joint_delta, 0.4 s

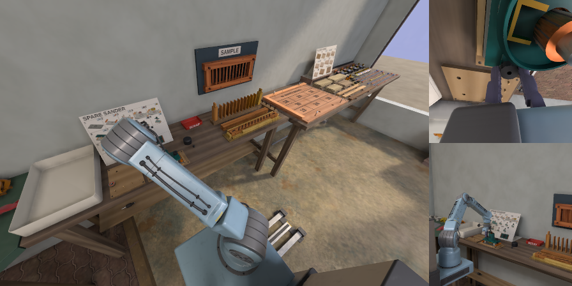R joints -36 52 -32 86 16 61 42, 622 174 68, 0 1 -100, -91 -43 0, 25. Torso joints 527. Base. Camera 10 141 687, 61 -38 -70, -53 -85 0

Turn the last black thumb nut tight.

R425553336508624584921494 B500500500
